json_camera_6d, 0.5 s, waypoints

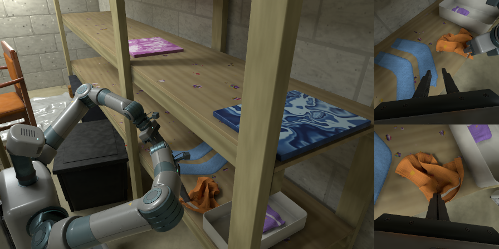R -3 316 1232, 38 81 45, 4 47 -88, 2. L -89 140 1350, 57 77 29, -20 47 -86, 36. Base. Camera 878, 0 -88 -47
{"right": {"position": [-0.003, 0.316, 1.232], "rotation": [0.923, -0.354, -0.149, 0.040, 0.475, -0.879], "gripper": 0.002}, "left": {"position": [-0.089, 0.140, 1.350], "rotation": [0.799, -0.428, -0.423, -0.204, 0.469, -0.859], "gripper": 0.036}, "base": [0.000, 0.000, 0.000]}

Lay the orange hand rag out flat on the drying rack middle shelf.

{"right": {"position": [-0.002, 0.317, 1.186], "rotation": [0.891, -0.449, -0.063, 0.175, 0.468, -0.866], "gripper": 0.001}, "left": {"position": [-0.089, 0.141, 1.350], "rotation": [0.799, -0.428, -0.423, -0.204, 0.469, -0.859], "gripper": 0.036}, "base": [0.000, 0.000, 0.000]}
